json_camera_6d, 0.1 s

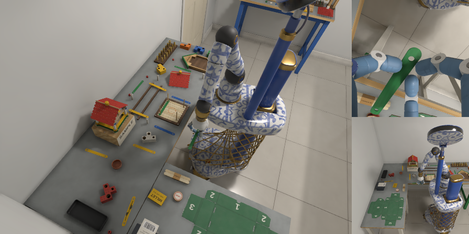R 130 94 1270, -2 60 80, 90 35 -24, 17, tips 0 -20 133, 13 8 131, -12 8 131. Base. Camera 1183, 3 -60 -80
{"arm": {"position": [0.130, 0.094, 1.270], "rotation": [0.425, -0.716, 0.553, 0.905, 0.353, -0.238], "gripper": 0.017, "thumb": [0.000, -0.020, 0.133], "index": [0.013, 0.008, 0.131], "middle": [-0.012, 0.008, 0.131]}, "base": [0.000, 0.000, 0.000]}

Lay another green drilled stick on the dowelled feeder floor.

{"arm": {"position": [0.130, 0.094, 1.270], "rotation": [0.425, -0.716, 0.553, 0.905, 0.353, -0.239], "gripper": 0.002, "thumb": [0.000, -0.016, 0.130], "index": [0.012, 0.006, 0.130], "middle": [-0.010, 0.006, 0.131]}, "base": [0.023, -0.055, 0.000]}
